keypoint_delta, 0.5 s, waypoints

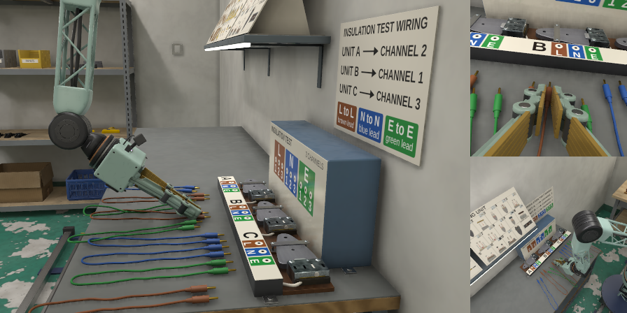R -108 377 963, 79 60 8, 10 0 -99, 10. Base. Camera 404, 0 24 97, 100 -1 0

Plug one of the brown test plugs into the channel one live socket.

R505384524500501495499501516 B500500500
